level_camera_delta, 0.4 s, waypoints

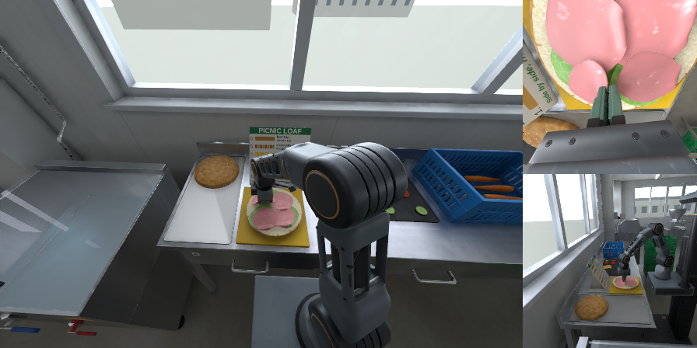R 10 570 408, 0 100 2, 9 2 -100, 4. Base. Camera 648, 0 72 70, 100 0 0

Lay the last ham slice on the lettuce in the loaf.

R501509490500500500530
